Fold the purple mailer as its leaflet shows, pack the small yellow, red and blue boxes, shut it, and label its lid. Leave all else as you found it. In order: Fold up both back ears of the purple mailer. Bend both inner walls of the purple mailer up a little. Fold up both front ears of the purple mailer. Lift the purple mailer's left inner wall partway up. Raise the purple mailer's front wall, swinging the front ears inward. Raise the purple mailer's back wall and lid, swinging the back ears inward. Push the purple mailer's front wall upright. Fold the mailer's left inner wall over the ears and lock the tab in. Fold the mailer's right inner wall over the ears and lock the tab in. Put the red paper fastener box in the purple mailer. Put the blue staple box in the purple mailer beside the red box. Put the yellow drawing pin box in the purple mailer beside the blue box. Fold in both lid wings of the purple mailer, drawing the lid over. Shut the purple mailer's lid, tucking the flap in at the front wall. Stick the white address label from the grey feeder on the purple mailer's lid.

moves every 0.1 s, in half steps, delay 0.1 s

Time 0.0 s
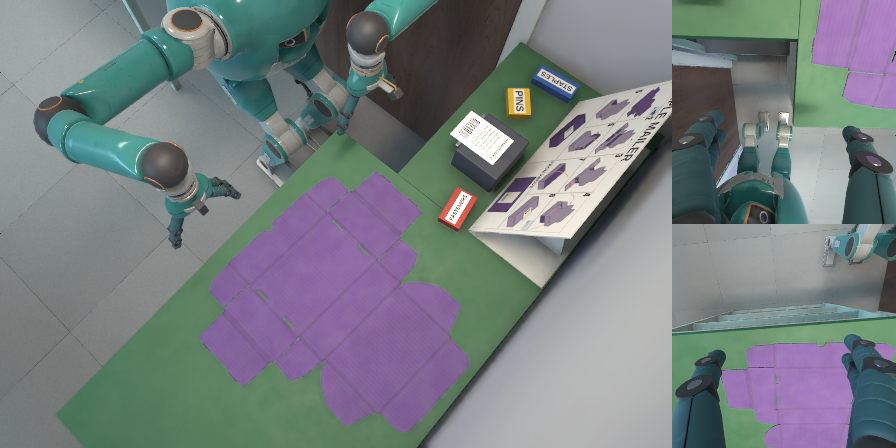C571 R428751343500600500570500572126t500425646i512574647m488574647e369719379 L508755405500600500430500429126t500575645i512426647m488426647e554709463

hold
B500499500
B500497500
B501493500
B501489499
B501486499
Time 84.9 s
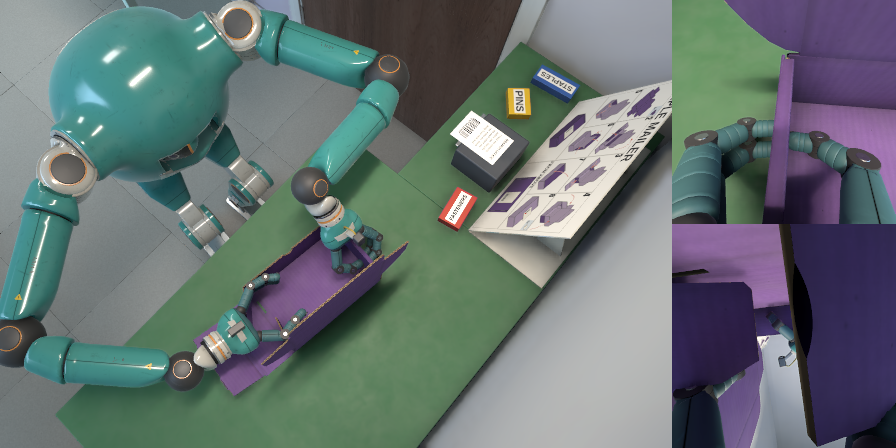C571 R467771306577517561439494579070t500457646i512543646m488543647e350746283 L506785327544577454425503434005t500510627i512488629m488488629e520748416

L501540496i500500501m500500501
Li500501500m500501500
L501538496t500501500i500499500m500499500
Lt500502500
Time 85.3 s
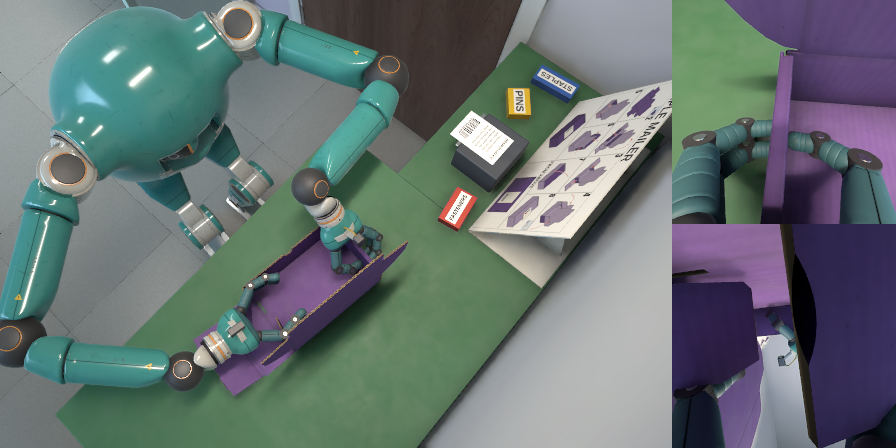C571 R467771306577517561439494579069t500457646i512543646m488543647e350746283 L506786327543579455425503434008t500511627i512487629m488486629e520748416

Li500499500m500499500
hold
hold
Lm500501499
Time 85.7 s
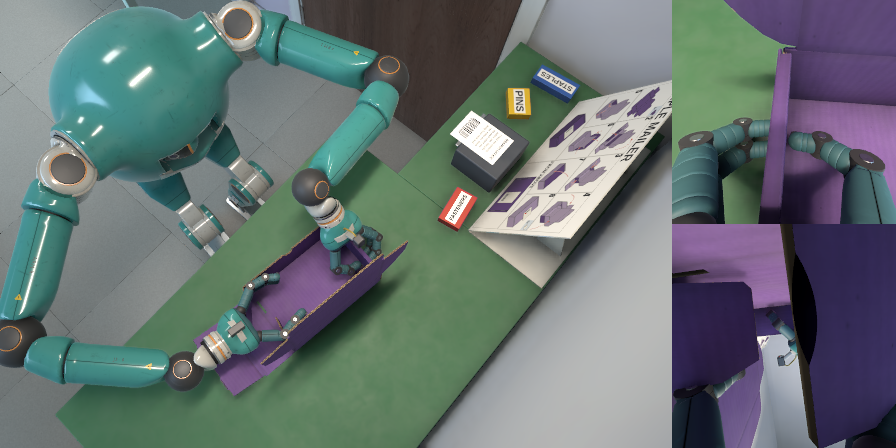C571 R467771306577517561439494579069t500457646i512543646m488543647e350746283 L505786327542579456425503434011t500513627i512485629m488485629e520748416

Li500501499
Li500502499
hold
hold
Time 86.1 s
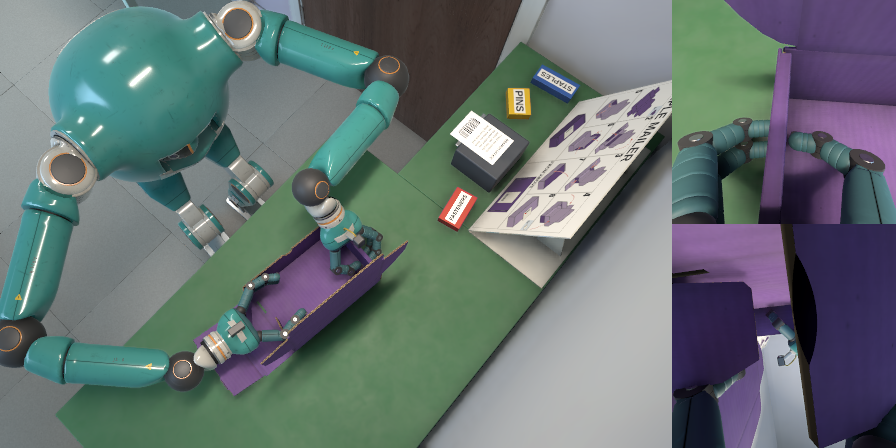C571 R467771306577517561439494579069t500457646i512543646m488543647e350746283 L505786327542579456425503434011t500513627i512485629m488485629e520748416

hold
Lm500502499
Li500502500m500502500
L505534497i500503500
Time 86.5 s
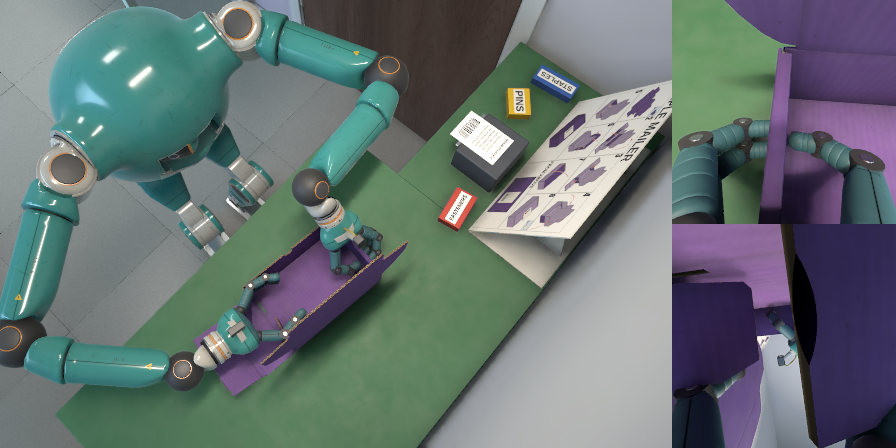C571 R467771306577517561439494579069t500457646i512543646m488543647e350746283 L505786327542579456425503434011t500513627i512485629m488485629e520748416

R503534496 L505532497
R503526496 L507526497494502497500
R501516496 L507516497494504499500t500502500i500500499m500500499e505502515
R503502496 L507506497492504499500
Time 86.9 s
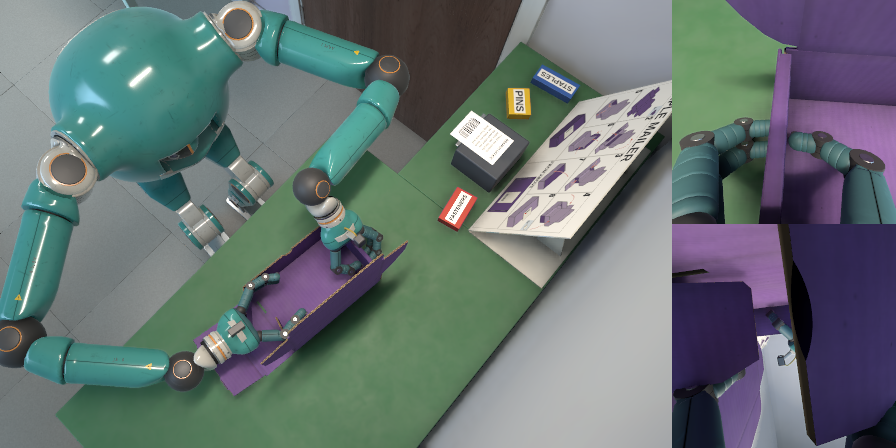C571 R467770306577517561439494579069t500457646i512543646m488543647e350746283 L505786327541580455424502435011t500513627i512486629m488485629e521748417

R503488496 L507490497492504501500
R499470496 L506460501497504504500
R495456495501498496500t500500499i500498498m500498497 L499426504503504507500i500501499m500500499
R489462494479490492500t500505499i500494498m500494497 L493414505509502508500t500502501i500499501m500500501
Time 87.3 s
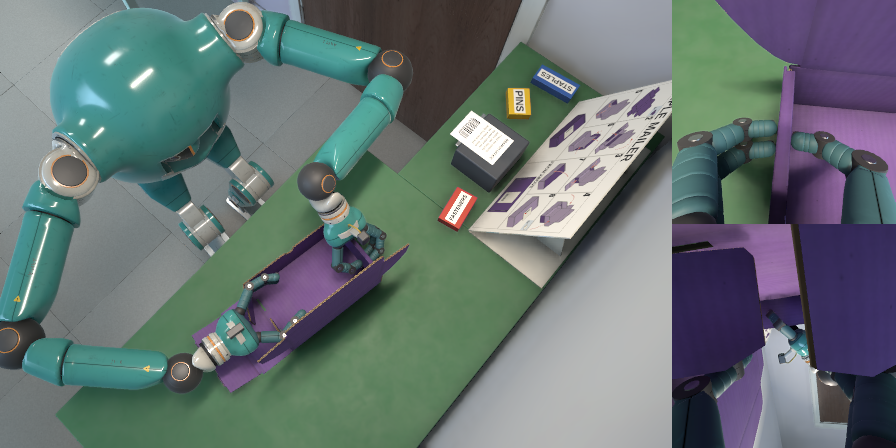C571 R467764305577515562439493579070t500455646i512543646m488543646e349744283 L506777327537581454422499437013t500515627i512485628m488485628e521743418

R486476489460480487500t500502496i500498496m500498496 L487420504512500510500t500502502m500499502
R484482487450476485500t500504499i500498500m500498500 L464440496516500513500t500502502i500498502
R484482489447474487500t500511498i500494499m500494500e512466500 L441462488517500517500i500499501
R482480489446474486500t500502494i500499495m500499495 L425482485519502520500m500500501
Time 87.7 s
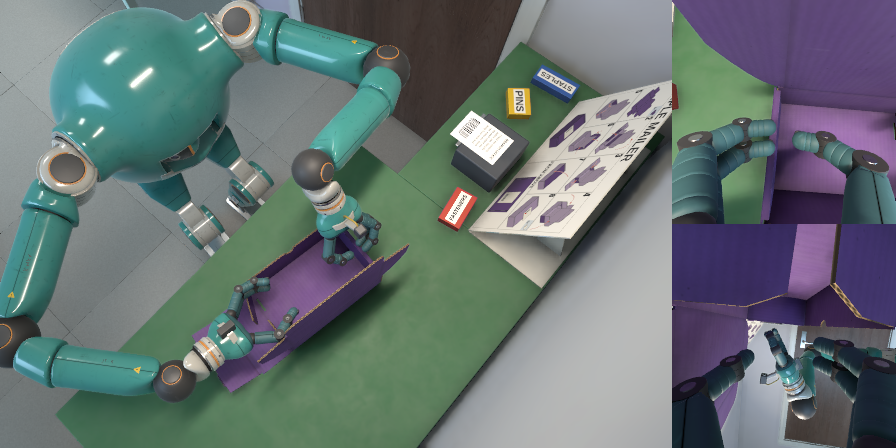C571 R464760304570528566429521567063t500459644i512539644m488539644e350740283 L500764327530587462422499437016t500517629i512484630m488484630e519736413

R484480489447476487500t500503499i500498499m500498499 L424502483521502520500t500500501m500499501
R484484489447476487500t500509498i500493498m500493498 L442534484523500522500m500501501
R483484491447474487500t500498497i500498493m500499493 L464562488523500522500m500501500
R483490493447474487500t500498494i500500493m500500493 L483580491521502520500t500498499i500501500m500502499
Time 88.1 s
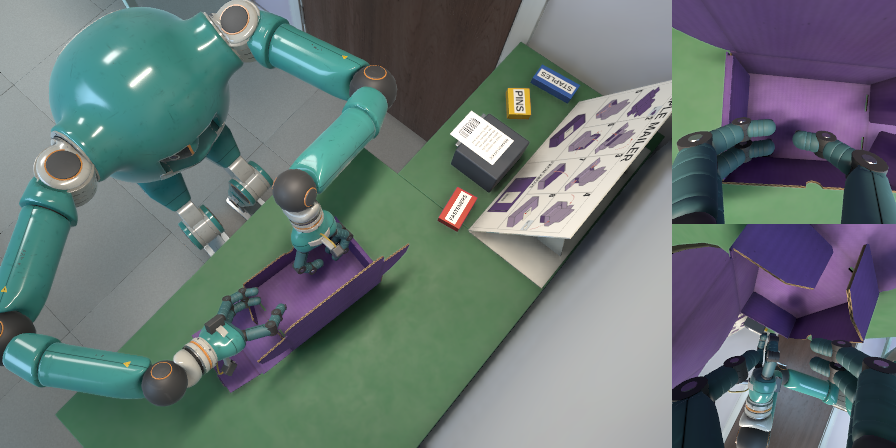C571 R459756301560549563422553533046t500469640i512532640m488532640e351732284 L485770323513597479422497437016t500517630i512484630m488484631e511736399

R483492495447476487500t500494494i500502493m500502493 L493584493519502520500t500500499i500499501m500501500
R483498495447476487500t500499495i500499494m500499494 L497572495515500517500t500498499i500501500m500502499
R480500497447474487500t500503494i500496496m500496496 L497556495510500512500t500497499i500503499m500503499
R480506497447474487500t500507497i500498499m500498499 L498540498505500507500t500496498m500503498
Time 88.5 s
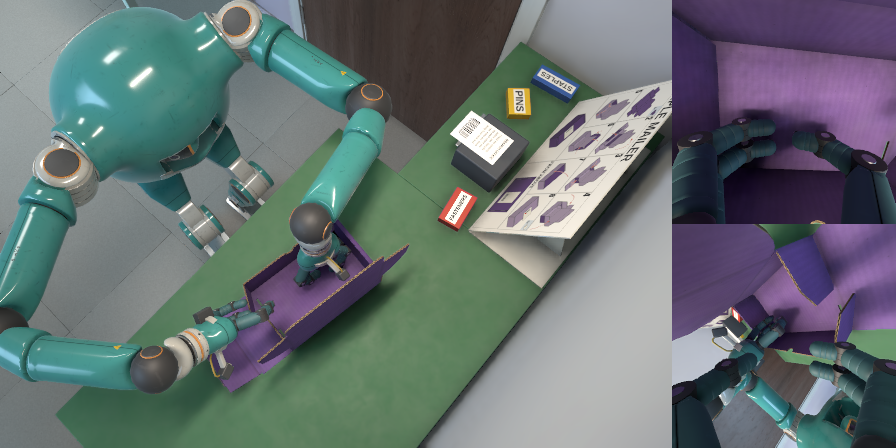C571 R455756299556566550426567494050t500465633i512532631m488532631e350729284 L484785322501600490422495437013t500515628i512485630m488486630e509744396

R480512499447476487500t500507501i500494497m500494497 L500528500t500501501i500500501m500499501
R480518501447476487500t500500501i500497499m500497499 L502520500i500499501m500498501
R480524501447476487500t500500497i500496499m500496499e470488509 L500514500
R482544501451478489500t500500497i500498501m500498501e468492509 L500514500m500497503
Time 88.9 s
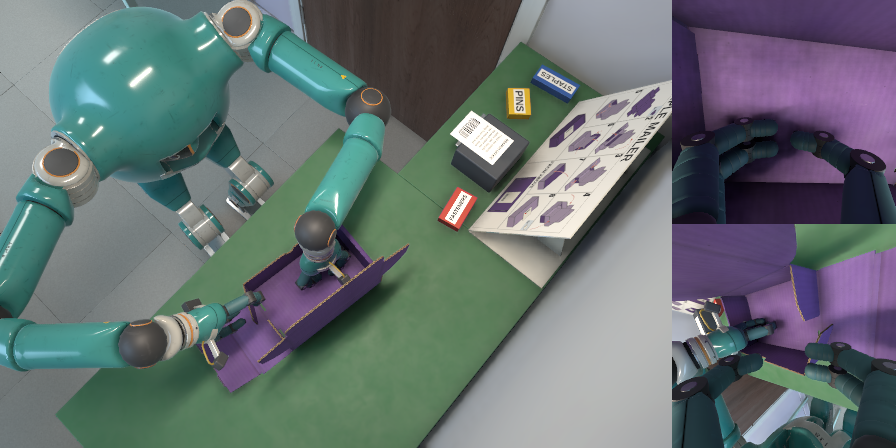C571 R450760299555577531438563454042t500469632i512528630m488528630e344726286 L484788322500600491422494437012t500516629i512486630m488487628e510746396

R487560506459480491500t500502498 L500514500
R510564524477488494500t500503499 Lm500496504
R536556539t500505498i500498499m500497499 Lt500501501i500498502m500496505
R545534542t500502500i500499500m500499500 Lm500495505
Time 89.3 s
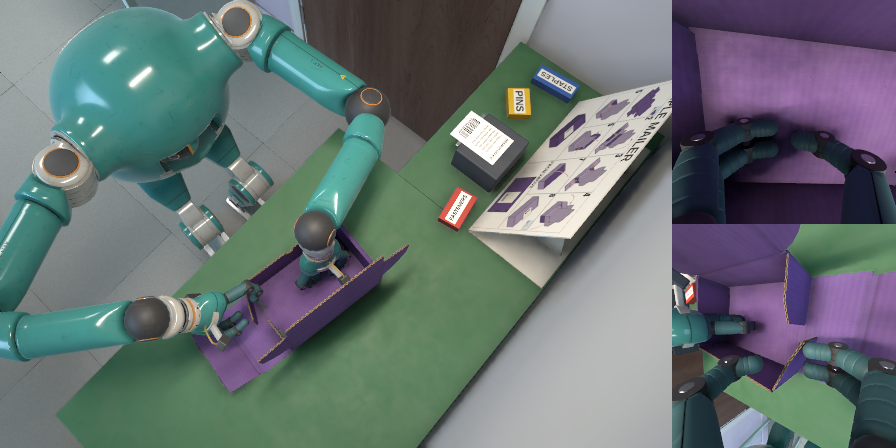C571 R452772303557580521446555437037t500472629i512526631m488526631e344728285 L483788322500600491422494437012t500516629i512486630m488487628e510746396

R543512536i500501500
R528502523i500501500m500501500 Lm500494506
R511500506500500500500 Lt500501501
R488498486 Li500497502m500493506
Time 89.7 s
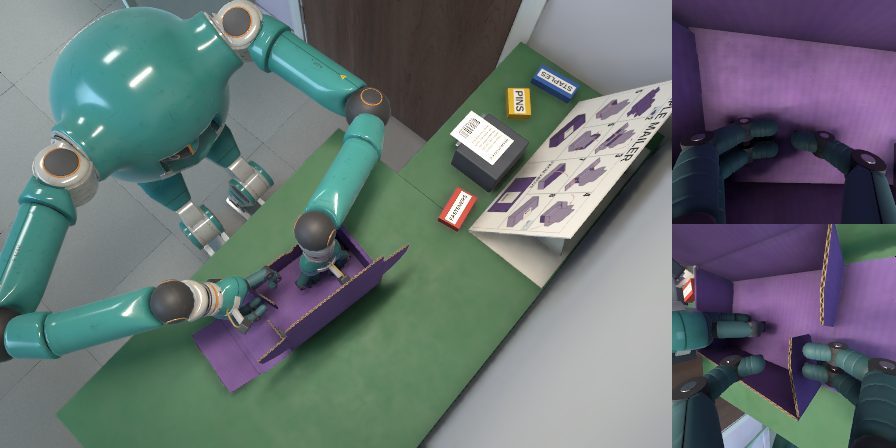C571 R458774309557580521446555437036t500473630i512526630m488526631e351729284 L483788322500600491422494437012t500516629i512486630m488487628e509746396

R467496470 Lm500493507
R452488449501500506500 Lt500501501i500497502m500492507
R447480432502500513500
R451474422501502516500e480482509 Lm500492507
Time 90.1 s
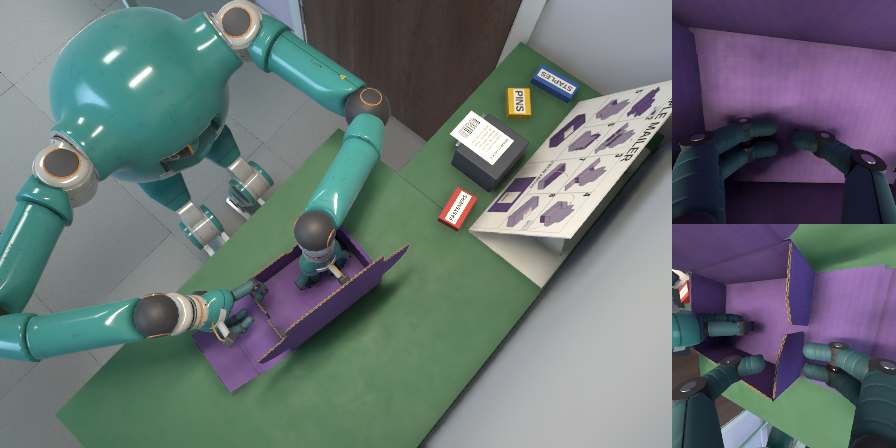C571 R449771298553582521443553437036t500473630i512526630m488526630e343728286 L483788322500600491422494437013t500516630i512485631m488486629e509746396

R454472423501502520500 Li500498502
R454480423502502525500 Lm500491508
R450498426502502525500
R448526436500502524500
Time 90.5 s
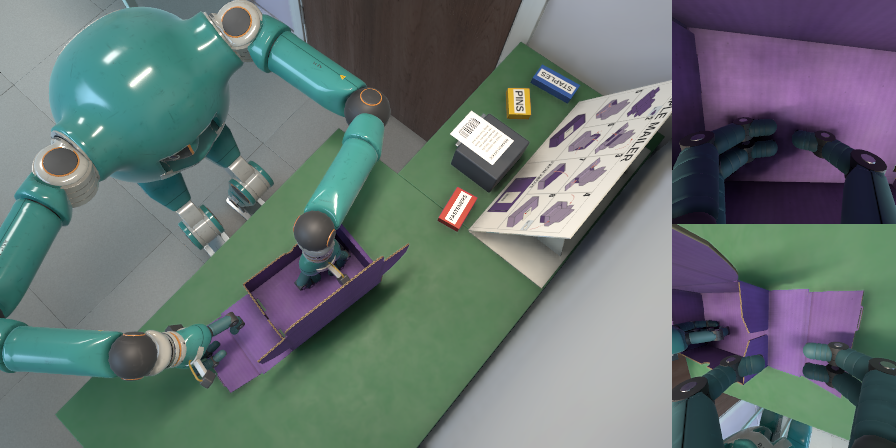C571 R437767282540589522434544439037t500473630i512526630m488526630e342726286 L483788322500600491422494437014t500517630i512485631m488486630e509746396

R450548451500502522500 Lt500500499m500490507
R469552470501502518500
R490542486500502512500
R501526496501502508500 Li500499500m500490507
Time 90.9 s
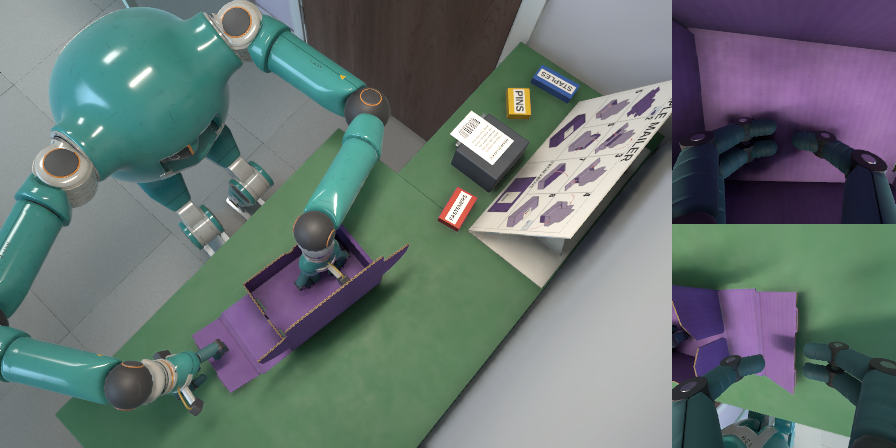C571 R430776275528593522429536440037t500473630i512526630m488526630e342728286 L483788322500600491422494437014t500517629i512484631m488486630e509746396

hold
R500504500 Lm500489507
hold
Lm500488508
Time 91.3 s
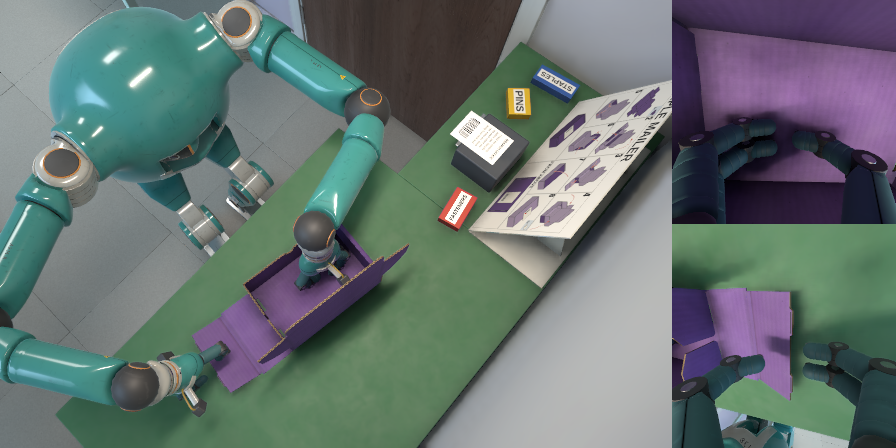C571 R430778275526594522427534440037t500473630i512526630m488526630e344728286 L483788322500600491422494437014t500517629i512484631m488486630e509746396

R502500498
hold
R497502508500502500500 L502518500500500500500i500501499
R491510515500506500500
R498530512 Lm500487508
R510548510e502506498
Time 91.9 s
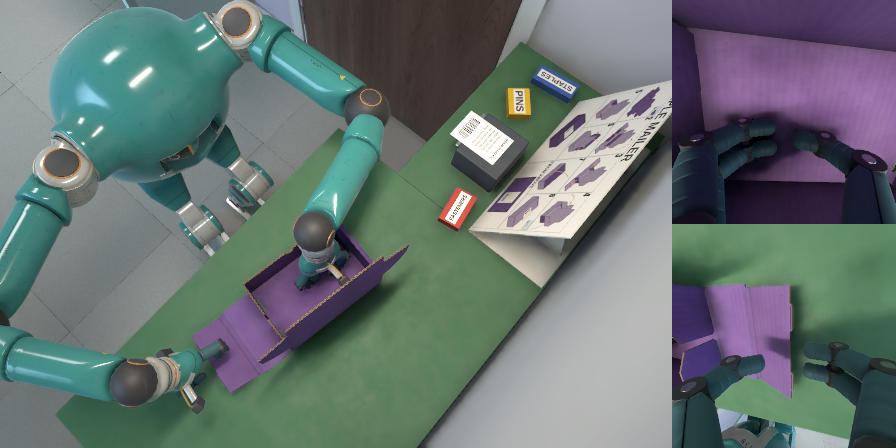C571 R429780277527594521426534442037t500473630i512526630m488526630e341729286 L483788322500600491422495437014t500517629i512485631m488486630e509746396

R531540522 L504518503
R547518534
R550506537
R547500533 Lm500487508
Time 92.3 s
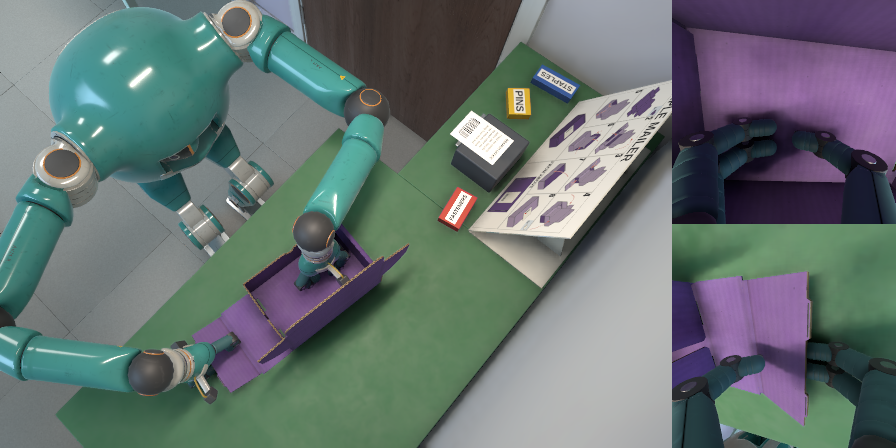C571 R436786283527594521426534442037t500473630i512526630m488526630e348730284 L483788322500600491422495437014t500517629i512485630m488485630e509746396

R540500527
R534500524
R524496516i500499500
R516490511i500497500m500497500 Lm500489508
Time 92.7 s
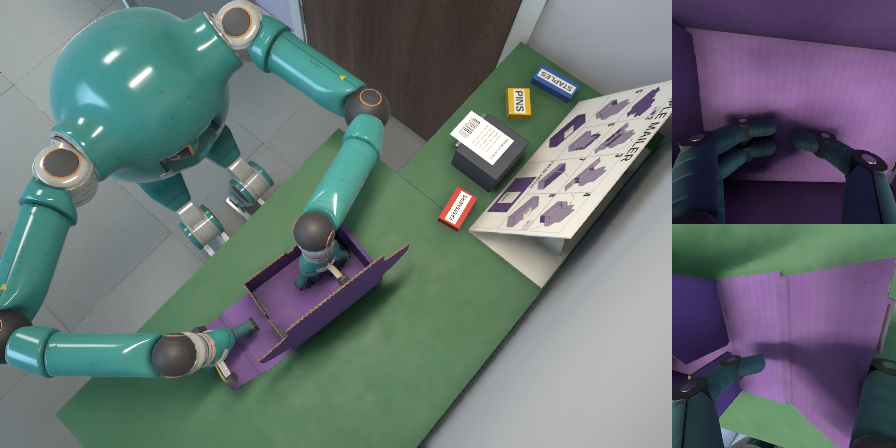C571 R442786287526594520426533442039t500473630i512529631m488529631e353731284 L483788322500600492422495437015t500517629i512485630m488483631e509746396

R513480508i500495500m500495500
R512472510i500493499m500494499 Lm500493508
R516464513503500496500i500492498m500492498
R518460513505500495500i500493498m500493498e504484503 Lm500495507
